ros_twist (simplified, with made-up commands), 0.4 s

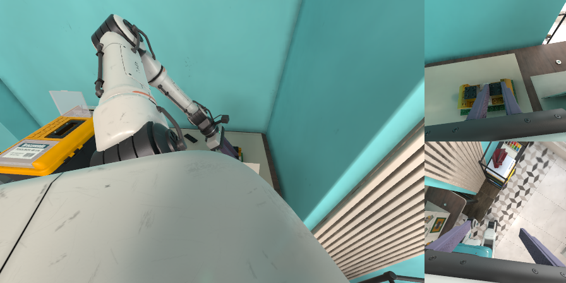R 343 -144 418, 0 0 -100, 0 -100 0, 128. L 333 523 104, 56 -24 -79, -39 -92 0, 30. Base. Head 73 40. Camera 94 81 606, 22 74 -64, 96 -29 0

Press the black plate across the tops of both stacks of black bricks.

right_twist: {linear: {x: 0.000, y: 0.000, z: 0.000}, angular: {x: 0.00, y: 0.00, z: 0.00}}
right_gripper: {position: 0.128}
left_twist: {linear: {x: 0.001, y: 0.000, z: 0.010}, angular: {x: 0.00, y: 0.00, z: 0.00}}
left_gripper: {position: 0.045}
cmd_vel: {linear: {x: 0.000, y: 0.000}, angular: {z: 0.000}}
head: {pan: 0.00, tilt: 0.00}
